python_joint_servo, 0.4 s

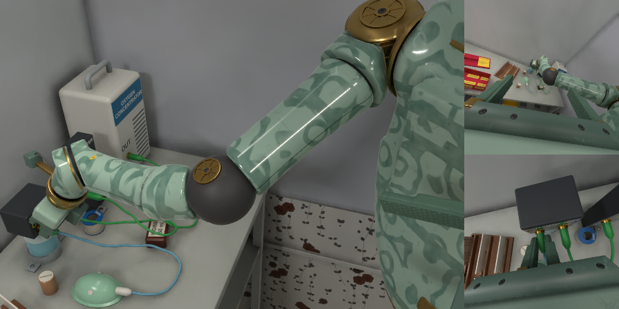R joints 68 -5 93 72 109 57 142, 504 -585 916, 30 -41 -86, -79 -61 1, 14. L joints 68 50 -57 143 79 -46 -124, 340 3 1274, 27 -92 -27, -87 -36 35, 110. Torso joints 426. Base. Camera 578 152 1580, -45 -66 -60, -82 57 -1
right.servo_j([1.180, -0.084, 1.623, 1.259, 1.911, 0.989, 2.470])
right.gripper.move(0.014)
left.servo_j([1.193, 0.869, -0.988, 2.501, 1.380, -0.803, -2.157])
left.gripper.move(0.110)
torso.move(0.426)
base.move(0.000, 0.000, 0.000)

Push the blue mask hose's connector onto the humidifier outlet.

right.servo_j([1.178, -0.091, 1.622, 1.268, 1.920, 0.984, 2.466])
right.gripper.move(0.028)
left.servo_j([1.192, 0.871, -0.987, 2.503, 1.380, -0.802, -2.158])
